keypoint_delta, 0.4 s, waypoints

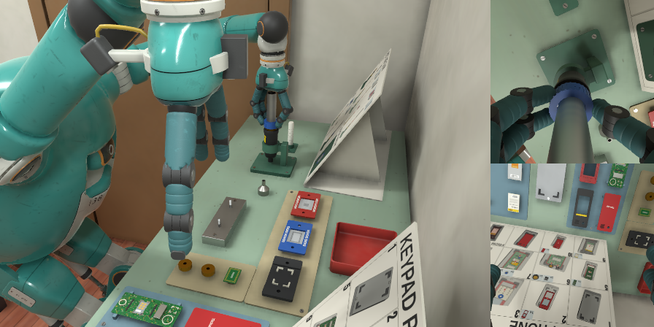R -45 195 308, 0 100 0, 9 0 100, 126, tips 0 -75 146, 12 74 147, -12 74 147. L 63 416 964, 0 100 0, 73 0 -68, 30, tips 0 24 145, 12 -23 146, -12 -22 146. Base. Camera 552, -1 49 87, 100 1 0

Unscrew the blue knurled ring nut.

R500500500 L500499500497500537501500463t500484495i500512497m500511497 B500500500
